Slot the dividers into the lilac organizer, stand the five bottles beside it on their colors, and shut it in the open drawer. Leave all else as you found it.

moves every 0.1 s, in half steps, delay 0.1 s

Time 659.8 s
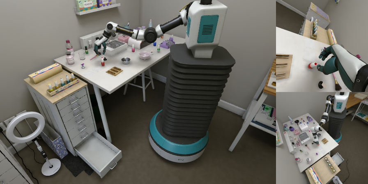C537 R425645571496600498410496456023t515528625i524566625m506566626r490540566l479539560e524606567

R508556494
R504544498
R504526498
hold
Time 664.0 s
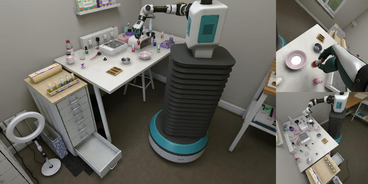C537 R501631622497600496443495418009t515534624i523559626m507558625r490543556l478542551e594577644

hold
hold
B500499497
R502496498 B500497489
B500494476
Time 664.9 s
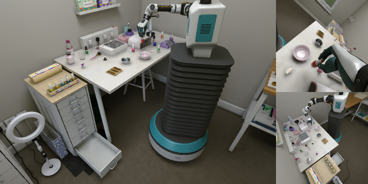C537 R513631636496600496435495424009t515534624i523559626m507558625r490543556l478542551e608577648

R502496496500498500500 B499483427
B499482425
B499482425
B500483428
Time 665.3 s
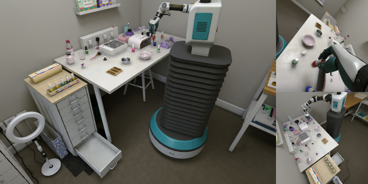C537 R542631659496600497421495439009t515534624i523559626m507558625r490543556l478542551e636579650

Rt501517494i499491496 B500484434
B499486441
B499489452
B500492464
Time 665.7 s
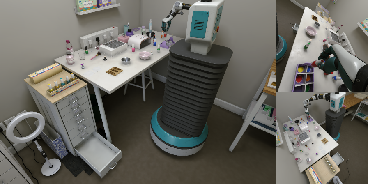C537 R572631674495600498410495456009t515534624i524559625m507558625r490543556l478542551e663579647

B500494476
hold
hold
hold
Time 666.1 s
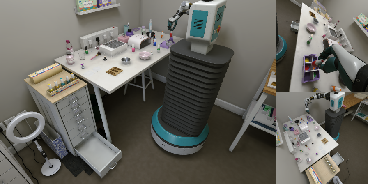C537 R585631678495600498407495463009t514534624i524559625m507558625r490543556l478542551e673579644

hold
hold
hold
R500524498504500502500
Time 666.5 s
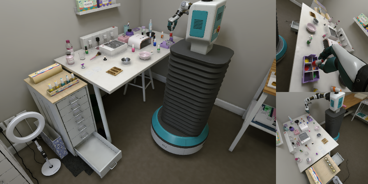C537 R584631678495600498407495463009t514534624i524559625m507558625r490543556l478542551e673579644

R500550498506500504500
R502572498
R500576500
R500576498502500500500
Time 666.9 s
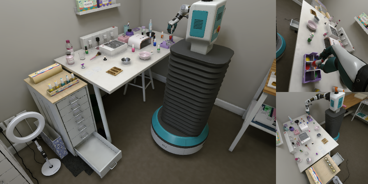C537 R585640679493600501407494463009t514535624i524559625m507558625r490543556l478542551e673584643

R500564498
R500548496
R498530496
R500512498t503517494i498492497
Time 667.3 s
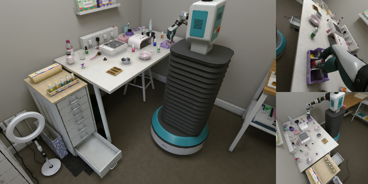C537 R585654679493600501407494463009t514535624i524559625m507558625r490543556l478542551e669600638

R500502498
hold
hold
Rt501508498i499496499m500496498
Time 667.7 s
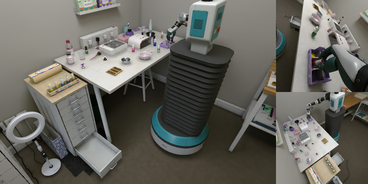C537 R584656679493600501407494463009t515535624i524559625m507558625r490543556l478542551e669602637

Rt499500500i500499500m500499500
Rt500498500i500502500m500502500
Rt500496500i500504500m500504500
Rt500494500i500507500m500507500r500499502l500499501
Rm500507500r500497503l501497503
